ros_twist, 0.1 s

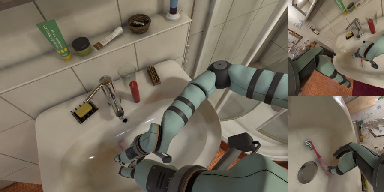R 610 -57 71, 30 -24 -92, 63 78 0, 35, tips 13 16 104, 18 63 105, 3 64 105. L 477 16 363, 0 0 -100, -100 0 0, 81, tips 13 10 103, 18 -89 104, 3 -90 105. Camera 461 45 701, 24 -48 -84, -94 -33 -7

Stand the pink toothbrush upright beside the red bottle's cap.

right_twist: {linear: {x: 0.008, y: -0.008, z: -0.022}, angular: {x: 0.00, y: 0.00, z: 0.00}}
right_gripper: {position: 0.035}
right_thumb: {thumb_x: 0.000, thumb_y: 0.000, thumb_z: 0.000}
right_index: {index_x: 0.000, index_y: 0.000, index_z: 0.000}
right_middle: {middle_x: 0.000, middle_y: 0.000, middle_z: 0.000}
left_twist: {linear: {x: 0.000, y: 0.000, z: 0.000}, angular: {x: 0.00, y: 0.00, z: 0.00}}
left_gripper: {position: 0.081}
left_thumb: {thumb_x: 0.000, thumb_y: 0.000, thumb_z: 0.000}
left_index: {index_x: 0.000, index_y: 0.000, index_z: 0.000}
left_middle: {middle_x: 0.000, middle_y: 0.000, middle_z: 0.000}
